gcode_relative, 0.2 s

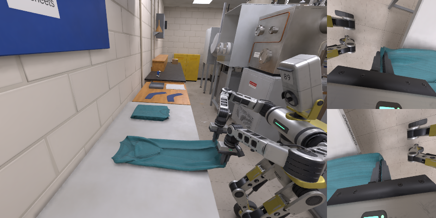R 408 -112 910, 8 0 -100, -100 2 -8, 4. L 414 99 911, 8 0 -100, 100 -2 8, 8. Base. Camera 735 748 1501, 3 -91 -41, -100 -5 4

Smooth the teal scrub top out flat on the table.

T1 G91 G1 X-26.0 Y0.5 Z0.8 A-0.1 B0.2 C0.0 S0.0
T2 G91 G1 X-25.9 Y0.4 Z0.1 A0.1 B0.2 C0.0 S6.0
